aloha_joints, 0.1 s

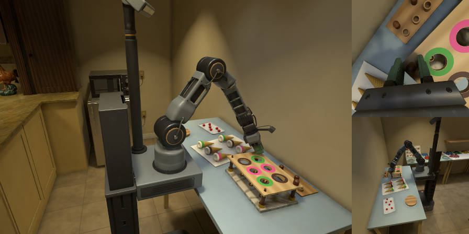R joints -6 30 115 -60 24 99, 542 -16 979, 39 -31 -87, -63 -77 -1, 32. Torso joints 580. Base. Camera -158 -756 1522, 29 88 -37, 95 -31 1
[-0.104, 0.524, 2.007, -1.043, 0.418, 1.721, 0.34, 0.580, 0.000, 0.000, 0.000]

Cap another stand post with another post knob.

[-0.088, 0.490, 1.977, -0.875, 0.437, 1.512, 0.34, 0.580, 0.000, 0.000, 0.000]
